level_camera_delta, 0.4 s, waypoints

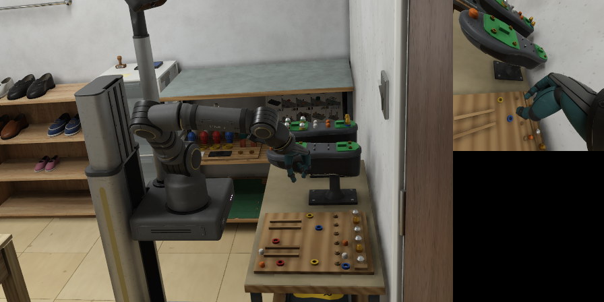R 129 630 1308, 0 100 0, 84 0 54, 11, tips 13 22 104, 13 55 105, 5 36 61. Base. Camera 790, -4 38 92, 99 11 0

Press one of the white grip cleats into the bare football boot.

R428546426500551501501t500500500i499501500m500500501 B500500500
